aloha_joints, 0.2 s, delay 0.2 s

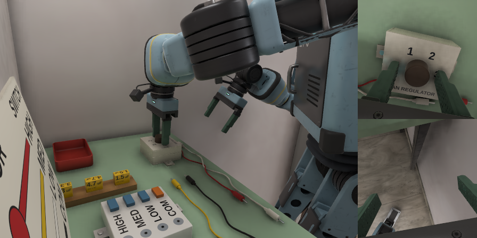R joints 1 14 -31 133 0 -94 -6, 311 -127 57, 45 12 -89, 60 -78 19, 110. L joints 76 22 -90 85 -109 80 -74, 459 90 60, 0 0 -100, 66 -75 0, 52. Torso joints 519. Base. Camera 284 711 323, 19 -93 -31, -98 -21 5
[1.333, 0.383, -1.577, 1.479, -1.897, 1.405, -1.292, 0.48, 0.010, 0.253, -0.534, 2.327, 0.006, -1.641, -0.097, 1.00, 0.519, 0.000, 0.000, 0.000]

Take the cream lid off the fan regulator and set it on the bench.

[1.332, 0.383, -1.578, 1.477, -1.898, 1.403, -1.292, 0.06, 0.010, 0.253, -0.535, 2.327, 0.006, -1.641, -0.097, 1.00, 0.519, 0.000, 0.000, 0.000]
